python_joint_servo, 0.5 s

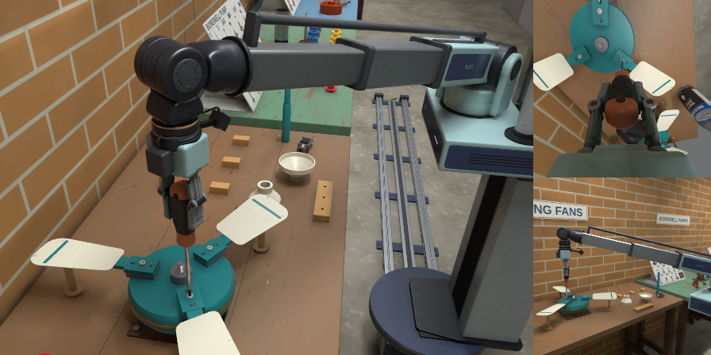R joints -51 102 260 260 0 -102 -14, 647 749 1154, 0 0 -100, -91 41 0, 34. Torso joints 683. Base. Camera 448 1321 1601, 11 -83 -54, -99 -14 2
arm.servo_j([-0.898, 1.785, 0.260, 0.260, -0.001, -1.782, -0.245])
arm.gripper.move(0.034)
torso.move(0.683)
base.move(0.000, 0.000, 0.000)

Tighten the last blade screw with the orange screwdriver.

arm.servo_j([-0.903, 1.783, 0.261, 0.261, 0.001, -1.787, 0.994])
arm.gripper.move(0.025)
